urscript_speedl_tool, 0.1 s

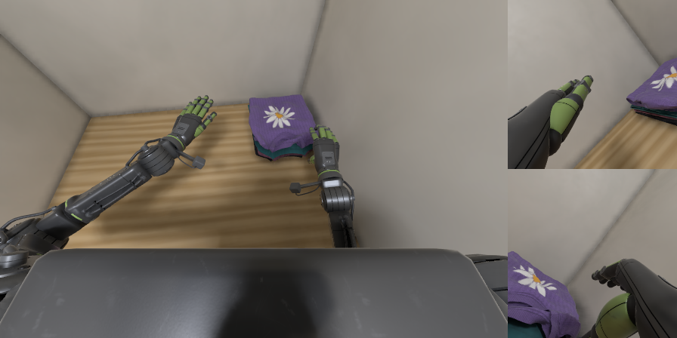R 204 474 370, 2 65 76, 0 -76 65, 96, tips 15 -11 123, 21 102 125, 4 105 126, -13 106 122, -28 103 103. L -173 454 422, 17 79 58, -24 61 -76, 30, tips 55 -104 74, 27 -144 97, 4 -154 102, -18 -145 97, -39 -120 88. Base. Head 0 60. Camera 647, 0 87 50, 100 0 0

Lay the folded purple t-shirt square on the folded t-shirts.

speedl(in_tool([0.017, 0.018, -0.024, 0.00, 0.00, 0.00]), a=5) # right
rq_move(0) # right
set_thumb([0.000, 0.000, 0.000]) # right
set_index([0.000, 0.000, 0.000]) # right
set_middle([0.000, 0.000, 0.000]) # right
set_ring([0.000, 0.000, 0.000]) # right
set_little([0.000, 0.000, 0.000]) # right
speedl(in_tool([-0.007, 0.005, -0.006, 0.00, 0.00, 0.00]), a=5) # left
rq_move(178) # left
set_thumb([0.000, 0.000, 0.000]) # left
set_index([0.000, 0.000, 0.000]) # left
set_middle([0.000, 0.000, 0.000]) # left
set_ring([0.000, 0.000, 0.000]) # left
set_little([0.000, 0.000, 0.000]) # left
set_base([0.000, 0.000, 0.00])
set_head([0.00, 0.00])
